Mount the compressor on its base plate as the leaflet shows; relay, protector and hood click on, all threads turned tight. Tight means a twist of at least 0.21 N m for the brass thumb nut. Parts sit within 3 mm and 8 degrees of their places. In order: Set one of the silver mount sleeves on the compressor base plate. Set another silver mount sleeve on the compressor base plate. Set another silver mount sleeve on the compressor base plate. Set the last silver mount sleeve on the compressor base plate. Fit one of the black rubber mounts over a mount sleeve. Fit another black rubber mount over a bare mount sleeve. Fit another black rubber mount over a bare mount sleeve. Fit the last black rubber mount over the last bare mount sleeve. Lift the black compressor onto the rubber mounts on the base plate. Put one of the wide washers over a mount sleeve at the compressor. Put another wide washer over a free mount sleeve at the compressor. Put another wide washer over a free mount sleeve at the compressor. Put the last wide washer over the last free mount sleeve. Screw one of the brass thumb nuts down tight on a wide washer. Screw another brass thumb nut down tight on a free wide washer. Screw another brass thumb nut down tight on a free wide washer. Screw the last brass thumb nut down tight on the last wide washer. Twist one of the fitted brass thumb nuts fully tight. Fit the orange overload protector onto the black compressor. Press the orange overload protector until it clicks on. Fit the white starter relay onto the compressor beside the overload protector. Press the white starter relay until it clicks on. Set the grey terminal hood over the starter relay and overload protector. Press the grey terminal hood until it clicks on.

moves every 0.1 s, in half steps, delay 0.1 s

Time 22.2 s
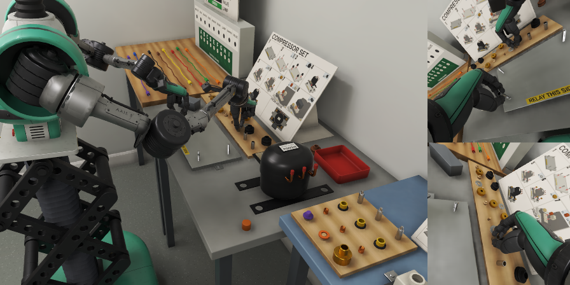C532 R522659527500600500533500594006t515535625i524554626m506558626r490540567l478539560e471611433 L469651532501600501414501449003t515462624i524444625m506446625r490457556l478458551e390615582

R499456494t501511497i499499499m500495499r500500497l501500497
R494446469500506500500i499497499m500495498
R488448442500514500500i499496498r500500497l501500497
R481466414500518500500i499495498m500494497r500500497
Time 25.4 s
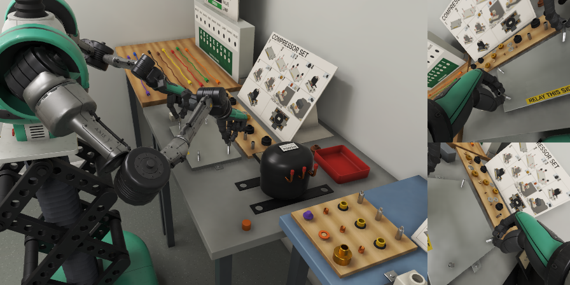C532 R512651491503600500557498582002t516538624i524555625m506557625r490543556l478542551e463611393 L469651532501600501414501449002t515462624i524444625m506445625r490457556l478458551e390615582

R500530500 L500530500
R500538500 L499538498
R500536500t500508497i499497499m499494497 L499534498t500492497i499505498m500504498
R500524500t500503499i500499499m500498499 L498524501t500497499i500501499m500501499
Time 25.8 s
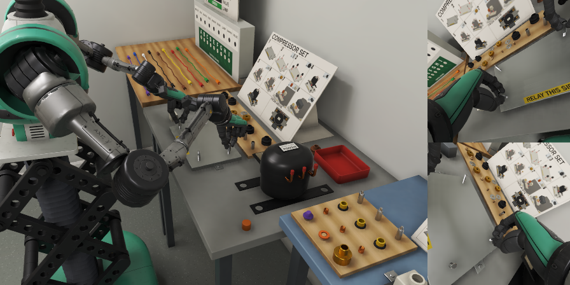C532 R512657491503600500556498583002t516538624i524555625m506556625r490543556l478542551e462613394 L469657532501600501414501449003t514462624i524444625m506445625r490457556l478458551e389616581

Rt500500499i500501500m500501500 L500512500t501500500i500499500m500499500
R500502500t500499500i500502500m501502500 Lt500501500i500498500m500499500
R500496500t500499500i500502500m500502500 L499496498t500502500i500498500m500498500
R500480500t500498500i500503500m500503500 L500478500t500502500i500498500m500498500
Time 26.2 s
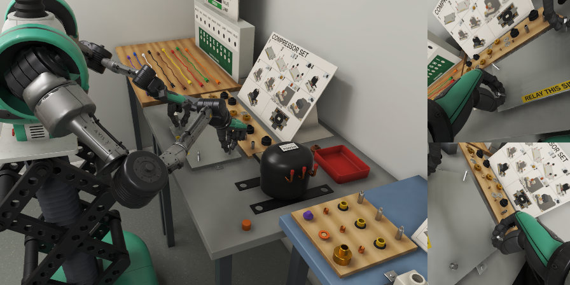C532 R512659491503600500557498582006t516536624i524556625m507558625r490543556l478542551e461613394 L469659532501600501414501449006t514464624i524442625m507444626r490457556l478458551e388617581

R502462495t500495500i500506500m500505500r500499501l500499501 L506460499500502500500i500498500m500498500
R510454471m500504500r500499502l500500503 L525454492500510500500t500507500i500493500m500491500r500501502l500501501
R518458449500500504500m500502500r500498506l500499504 L546458485501520502500m500492500r500502506l500501503e543486497
R522472443499500507500r500499504l501498506 L571472477500528500500t501505500r500501505l500501503e553486490
